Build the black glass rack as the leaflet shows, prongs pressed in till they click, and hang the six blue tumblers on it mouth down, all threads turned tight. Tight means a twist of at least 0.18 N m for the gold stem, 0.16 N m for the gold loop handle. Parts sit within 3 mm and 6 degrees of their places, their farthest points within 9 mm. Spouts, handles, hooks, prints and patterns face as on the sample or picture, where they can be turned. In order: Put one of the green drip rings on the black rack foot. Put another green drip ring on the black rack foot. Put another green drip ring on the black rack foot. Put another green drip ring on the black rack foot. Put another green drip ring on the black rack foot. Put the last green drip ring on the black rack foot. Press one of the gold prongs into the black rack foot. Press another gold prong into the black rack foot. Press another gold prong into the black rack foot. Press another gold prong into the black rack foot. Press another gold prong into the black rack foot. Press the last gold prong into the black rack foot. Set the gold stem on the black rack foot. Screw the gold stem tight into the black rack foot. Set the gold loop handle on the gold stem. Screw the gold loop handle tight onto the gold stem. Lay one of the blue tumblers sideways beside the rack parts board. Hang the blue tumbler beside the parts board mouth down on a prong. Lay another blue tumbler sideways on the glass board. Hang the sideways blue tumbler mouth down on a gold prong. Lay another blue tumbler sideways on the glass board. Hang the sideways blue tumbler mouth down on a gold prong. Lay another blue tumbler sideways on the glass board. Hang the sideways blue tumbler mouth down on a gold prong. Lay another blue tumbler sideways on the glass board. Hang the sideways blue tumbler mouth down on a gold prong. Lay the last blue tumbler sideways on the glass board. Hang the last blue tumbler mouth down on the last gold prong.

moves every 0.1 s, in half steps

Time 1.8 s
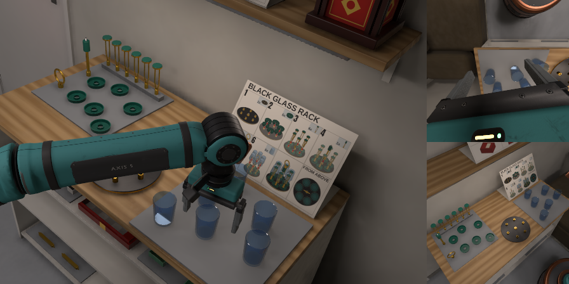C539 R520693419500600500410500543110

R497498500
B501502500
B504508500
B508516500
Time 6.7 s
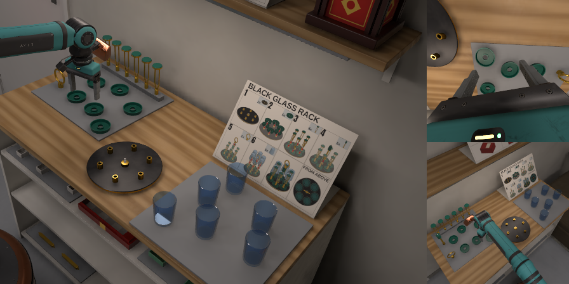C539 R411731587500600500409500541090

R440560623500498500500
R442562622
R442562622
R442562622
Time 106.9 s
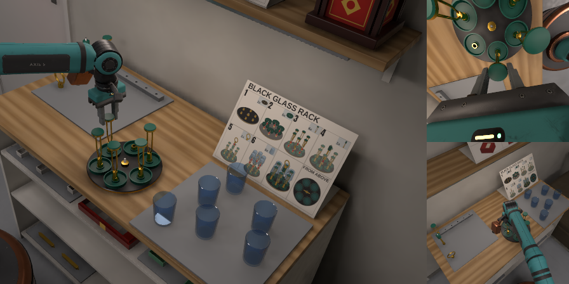C539 R440728546500600500431500427039

R499532498
hold
hold
R500520500
R500510500
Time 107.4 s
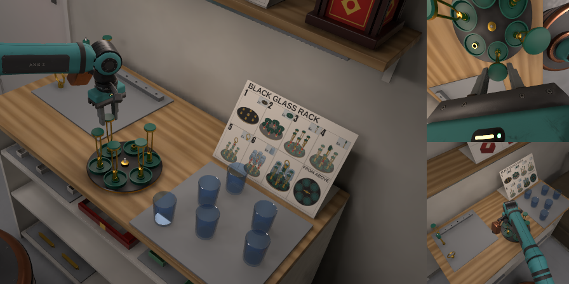C539 R440728546500600500431500427039

R497500500
R497494500
hold
hold
hold
R497494500500500500511
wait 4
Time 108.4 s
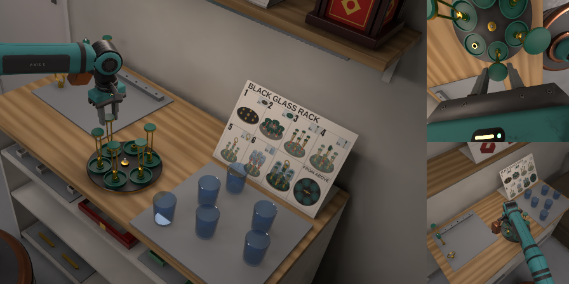C539 R440728546500600500431500427045

hold
hold
hold
R497466500
R496438508
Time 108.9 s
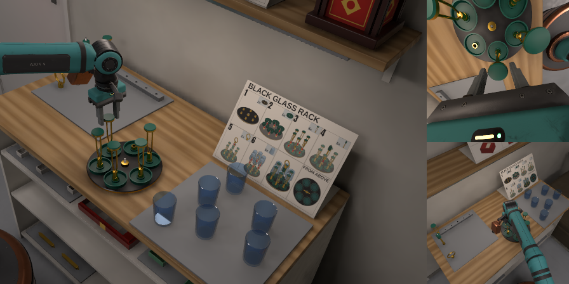C539 R440727546500600500431500427050

R488428542
R481442584
R477462619500498500500
R473474634
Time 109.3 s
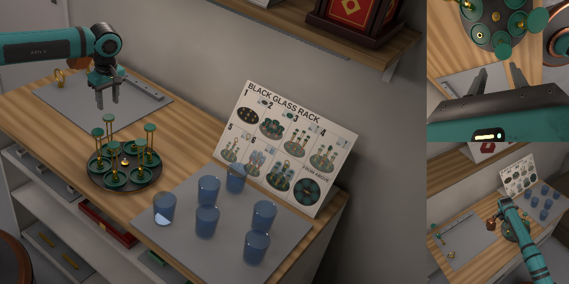C539 R438717557500600500431500427050

R471478638
R471478638
R471480638503498500500
R472482640
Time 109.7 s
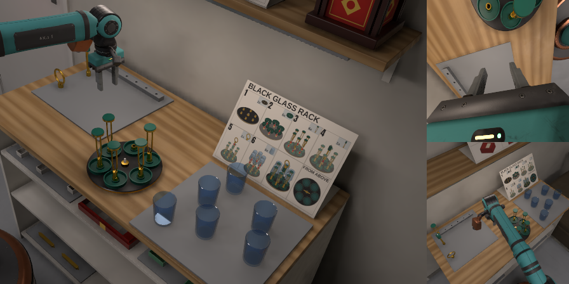C539 R433714579500600500432500427050

R472484640
R472486640500498500500
R472488640500498500500
R472492640500496500500
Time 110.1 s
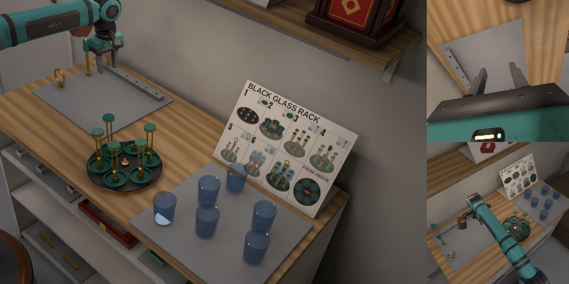C539 R429712602500600499433500426050

R470494641
R469498640
R471502638
R471504638503498500500
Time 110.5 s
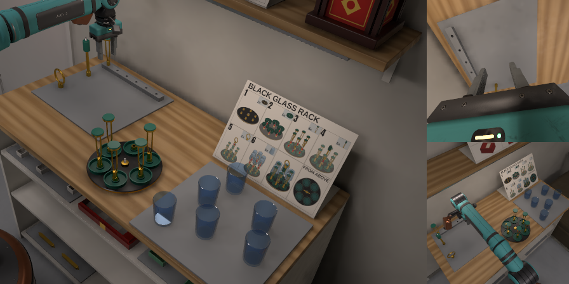C539 R425711625500600499434500425050

R473508639
R471510638
R471514638500498500500
R472516637
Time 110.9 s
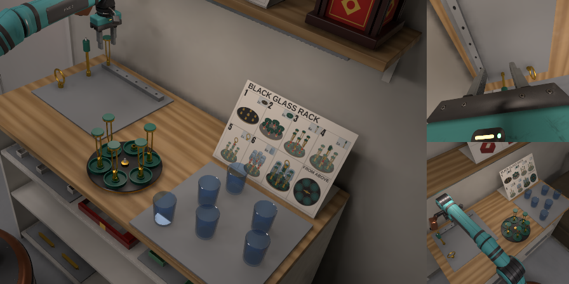C539 R420713648500600500434500425050

R472518637
R472520637502498499500
R472518637
R471520633
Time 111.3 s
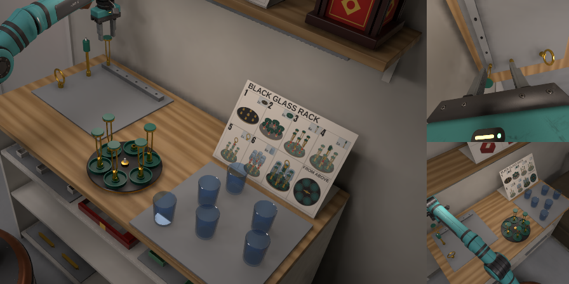C539 R416716670500600500435500424050

R476522612500498500500
R481526584
R489518547
hold
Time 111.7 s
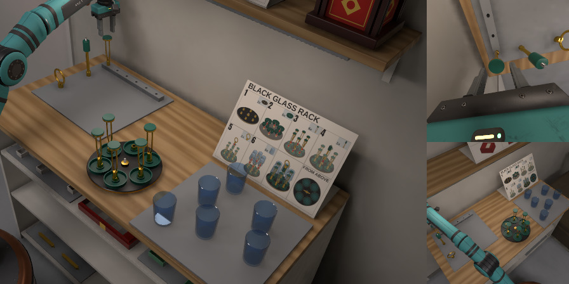C539 R413721686500600499436500424050

R498500504
hold
hold
hold
hold
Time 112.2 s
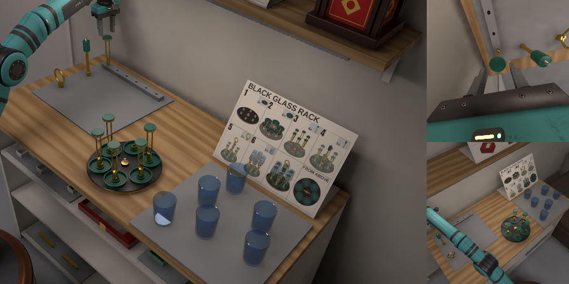C539 R413721687500600500436500424050

R500498497
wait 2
R500516497
R500532497
R500546497
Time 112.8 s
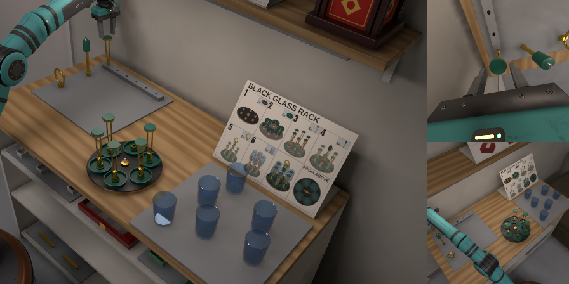C539 R413724687500600500436500424050

R500546497
R499532496
R499516496
hold
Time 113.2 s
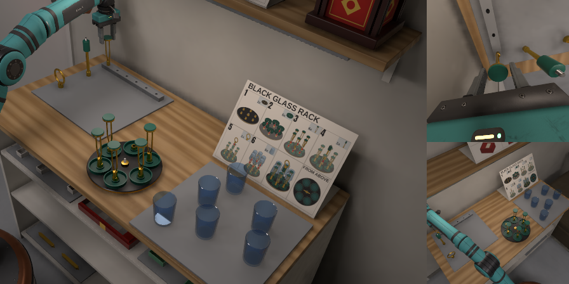C539 R413730687500600500436500424050

hold
hold
R499496498501500502460
R499496498501500502460
R499496498500500500460
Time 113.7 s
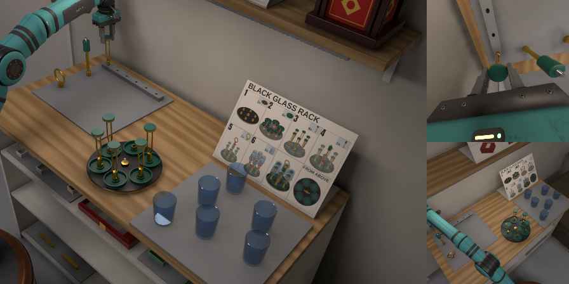C539 R413730687500600500436500424039

R499498498500500500490
R499480498500500500490
R499450498502500499490
R507430478
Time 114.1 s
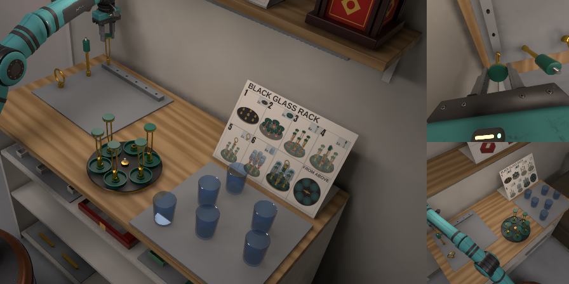C539 R413726687500600500436500424039

R517432444
R530454408
R538474380500502500500
R542490370
